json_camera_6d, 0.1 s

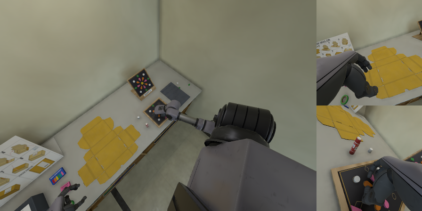R 5 86 907, 0 43 90, -98 -16 8, 13, tips 16 25 108, 22 62 110, 5 43 68, -12 41 60, -27 39 54. L -383 427 514, 23 17 96, 76 58 -28, 50, tips 15 -14 124, 23 -79 125, 5 -79 125, -11 -41 66, -27 -38 59. Base. Head -60 65. Camera 1660, 0 -43 -90
{"right": {"position": [0.005, 0.086, 0.907], "rotation": [-0.174, 0.891, -0.419, -0.985, -0.157, 0.075], "gripper": 0.013, "thumb": [0.016, 0.025, 0.108], "index": [0.022, 0.062, 0.110], "middle": [0.005, 0.043, 0.068], "ring": [-0.012, 0.041, 0.060], "little": [-0.027, 0.039, 0.054]}, "left": {"position": [-0.383, 0.427, 0.514], "rotation": [0.604, -0.797, -0.003, 0.764, 0.581, -0.280], "gripper": 0.050, "thumb": [0.015, -0.014, 0.124], "index": [0.023, -0.079, 0.125], "middle": [0.005, -0.079, 0.125], "ring": [-0.011, -0.041, 0.066], "little": [-0.027, -0.038, 0.059]}, "base": [0.000, 0.000, 0.000], "head": [-1.050, 1.130]}

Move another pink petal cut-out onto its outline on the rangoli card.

{"right": {"position": [0.027, 0.082, 0.897], "rotation": [-0.318, 0.858, -0.403, -0.948, -0.287, 0.137], "gripper": 0.024, "thumb": [0.015, 0.018, 0.108], "index": [0.023, 0.071, 0.109], "middle": [0.005, 0.043, 0.072], "ring": [-0.012, 0.040, 0.065], "little": [-0.027, 0.038, 0.058]}, "left": {"position": [-0.383, 0.427, 0.514], "rotation": [0.604, -0.797, -0.003, 0.764, 0.581, -0.280], "gripper": 0.050, "thumb": [0.015, -0.014, 0.124], "index": [0.023, -0.078, 0.125], "middle": [0.005, -0.080, 0.125], "ring": [-0.012, -0.040, 0.065], "little": [-0.027, -0.038, 0.059]}, "base": [0.000, 0.000, 0.000], "head": [-1.050, 1.130]}
